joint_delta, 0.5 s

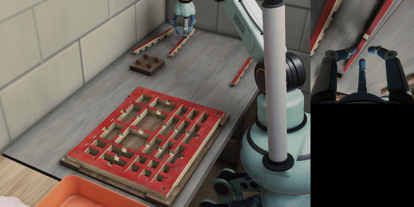R joints 39 46 55 7 70 134, 489 -407 65, 0 0 -100, -100 -9 0, 34, tips 0 -25 146, 21 13 147, -21 12 147. Torso joints 166. Base. Camera -245 1161 889, 40 -71 -58, -87 -49 0

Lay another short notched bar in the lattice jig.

R500516491500492508501i500500500m500500500 B500500500
